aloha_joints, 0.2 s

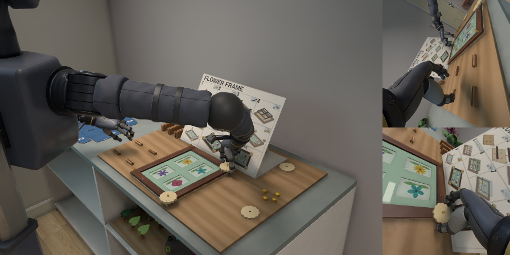R joints 64 78 -98 85 124 -26 -56, 482 -454 46, 1 0 -100, 82 57 1, 60, tips 16 7 124, 24 82 125, 6 82 125, -10 43 56, -22 42 51. L joints 66 40 -105 100 68 0 -32, 499 2 76, 45 -36 -82, 4 92 -38, 48, tips 15 -15 124, 23 -78 125, 6 -79 125, -10 -40 66, -21 -39 60. Torso joints 753. Base. Camera -574 -769 748, 82 36 -44, 38 -93 -5
[1.149, 0.695, -1.824, 1.745, 1.188, -0.003, -0.562, 0.50, 0.015, -0.015, 0.124, 0.023, -0.078, 0.125, 0.006, -0.079, 0.125, -0.010, -0.040, 0.066, -0.021, -0.039, 0.060, 1.116, 1.366, -1.711, 1.492, 2.157, -0.460, -0.970, 0.62, 0.016, 0.007, 0.124, 0.024, 0.082, 0.125, 0.006, 0.082, 0.125, -0.010, 0.043, 0.056, -0.022, 0.042, 0.051, 0.753, 0.000, 0.000, 0.000]

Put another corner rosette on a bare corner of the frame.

[1.151, 0.694, -1.826, 1.744, 1.188, -0.002, -0.562, 0.51, 0.016, -0.014, 0.124, 0.024, -0.079, 0.125, 0.006, -0.079, 0.125, -0.010, -0.040, 0.065, -0.021, -0.039, 0.060, 1.117, 1.364, -1.713, 1.489, 2.153, -0.460, -0.967, 0.72, 0.015, 0.006, 0.124, 0.024, 0.091, 0.125, 0.006, 0.088, 0.125, -0.010, 0.041, 0.062, -0.021, 0.039, 0.056, 0.753, 0.000, 0.000, 0.000]
